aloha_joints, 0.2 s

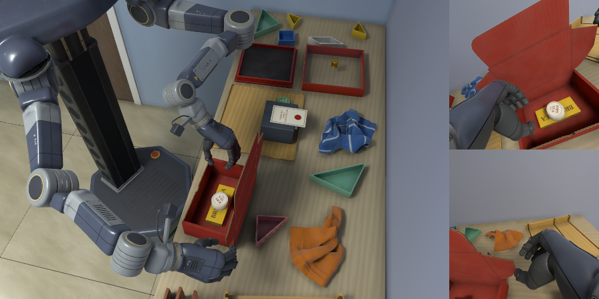R joints 31 76 -50 35 94 -68 -3, 710 -215 989, -9 67 -74, 99 13 0, 26, tips 15 26 124, 21 67 125, 4 67 126, -12 68 122, -28 70 109. L joints 13 87 -92 93 47 -88 109, 534 -9 940, 11 -19 -98, -92 -40 -3, 34, tips 15 -22 125, 21 -70 125, 4 -70 126, -13 -72 122, -27 -74 109. Torso joints 538. Base. Camera 954 -479 1863, -38 45 -81, 78 62 -3
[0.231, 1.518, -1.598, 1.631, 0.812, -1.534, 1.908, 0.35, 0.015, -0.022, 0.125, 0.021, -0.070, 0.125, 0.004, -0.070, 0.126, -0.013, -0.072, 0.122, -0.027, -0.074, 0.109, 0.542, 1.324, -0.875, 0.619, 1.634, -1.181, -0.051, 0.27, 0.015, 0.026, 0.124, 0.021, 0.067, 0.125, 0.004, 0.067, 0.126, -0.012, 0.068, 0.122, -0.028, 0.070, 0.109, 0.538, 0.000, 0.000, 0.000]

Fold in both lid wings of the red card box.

[0.466, 1.487, -1.565, 1.863, 0.747, -1.483, 2.002, 0.30, 0.015, -0.025, 0.125, 0.021, -0.067, 0.125, 0.004, -0.067, 0.126, -0.013, -0.068, 0.122, -0.027, -0.071, 0.109, 0.543, 1.330, -0.874, 0.620, 1.635, -1.184, -0.047, 0.27, 0.015, 0.026, 0.125, 0.021, 0.067, 0.125, 0.004, 0.067, 0.125, -0.012, 0.068, 0.122, -0.028, 0.071, 0.109, 0.536, 0.000, 0.000, 0.000]
